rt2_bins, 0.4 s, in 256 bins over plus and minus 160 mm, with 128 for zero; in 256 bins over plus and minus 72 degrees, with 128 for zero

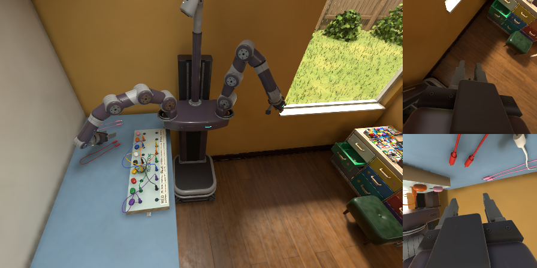R 104 -569 110, -78 34 -52, -36 -93 -6, 60. L 112 529 282, -30 55 -78, 87 50 1, 25. Base. Camera 1066 -114 1043, -70 11 -70, 10 99 5

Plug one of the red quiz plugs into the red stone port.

0 118 123 110 121 126 83 91 128 128 128 128 128 128 188 128 128 128
